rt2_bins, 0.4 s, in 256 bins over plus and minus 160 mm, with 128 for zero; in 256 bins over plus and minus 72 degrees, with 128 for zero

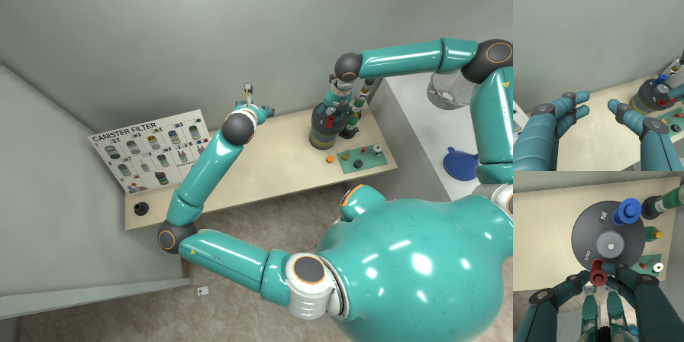R 479 -76 229, 1 0 -100, -16 -99 0, 17, tips 0 -20 145, 12 12 146, -12 16 146. L 522 178 367, 65 -36 -67, -49 -87 0, 25, tips 0 22 145, 12 -20 146, -12 -20 147. Base. Camera 73 285 988, 38 -5 -93, -33 -94 -8

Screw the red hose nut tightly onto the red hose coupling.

0 128 128 128 128 128 128 208 128 124 129 128 133 129 128 133 129 128 128 128 128 128 128 204 128 128 128 128 128 128 128 128 128 128 128 128
